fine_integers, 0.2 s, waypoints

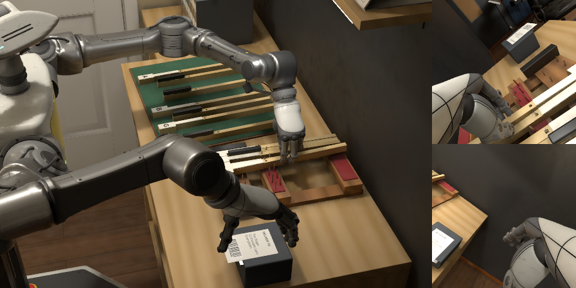R 471 -513 287, 0 0 -100, 100 0 0, 104, tips 9 -10 133, 25 112 135, 7 113 135, -11 113 131. L 686 -69 79, 4 -2 -100, -1 100 -2, 9, tips 16 -37 135, 26 -62 136, 7 -62 135, -11 -47 60. Base. Camera 228 -1284 1152, 17 76 -63, 97 -23 -1
47111,-51276,28686,-22191,-22189,-5,10370,876,-996,13308,2490,11224,13492,653,11268,13535,-1139,11308,13135,68589,-6912,7902,-135,30989,-240,856,1623,-3689,13488,2584,-6157,13600,699,-6173,13525,-1144,-4660,6023,0,0,0

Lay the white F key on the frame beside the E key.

47114,-51257,28691,-22200,-22200,-4,10370,877,-993,13308,2491,11221,13493,655,11266,13535,-1140,11305,13136,68591,-6899,7894,-134,30994,-241,955,1633,-3645,13479,2538,-6192,13598,699,-6212,13503,-1147,-4667,6025,-8,-20,-3
